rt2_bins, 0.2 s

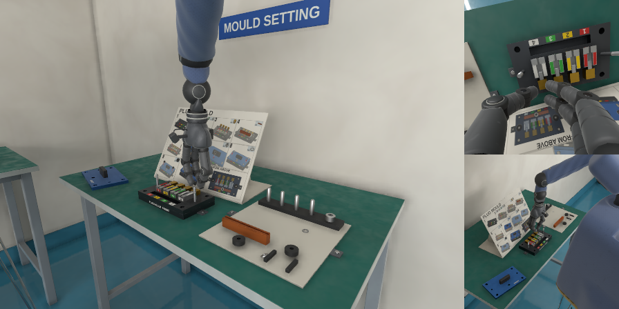R 691 -150 856, 0 6 -100, -5 100 6, 11, tips 0 -18 177, 15 16 178, -15 16 178. Base. Camera 378 -854 1136, 51 82 -26, 85 -53 -1

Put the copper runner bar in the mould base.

0 129 111 145 126 128 162 236 128 128 128 128 128 128 128 128 128 128 128 128
